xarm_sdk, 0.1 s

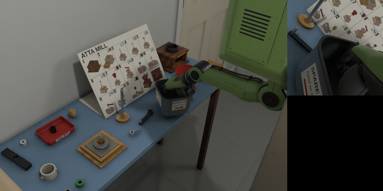R 416 -181 74, 6 -21 -98, 97 25 0, 82, tips 16 -4 125, 21 92 125, 5 94 127, -10 41 66. Base. Camera -175 643 861, 54 -58 -61, -72 -69 2
arm.set_servo_cartesian([416.2, -180.8, 74.3, -180.0, 12.7, 104.6])
arm.set_gripper_position(727)
arm.move_thumb(15.9, -4.0, 124.5)
arm.move_index(21.2, 91.8, 125.4)
arm.move_middle(4.5, 94.4, 126.8)
arm.move_ring(-9.8, 40.5, 65.9)
base.move(0.0, 0.0, 0.0)

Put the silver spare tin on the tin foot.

arm.set_servo_cartesian([416.1, -180.7, 74.3, -180.0, 12.8, 104.5])
arm.set_gripper_position(850)
arm.move_thumb(16.9, -26.0, 117.6)
arm.move_index(23.2, 108.8, 121.4)
arm.move_middle(4.5, 112.5, 123.8)
arm.move_ring(-9.8, 39.7, 65.2)
base.move(-0.1, 0.0, 0.0)
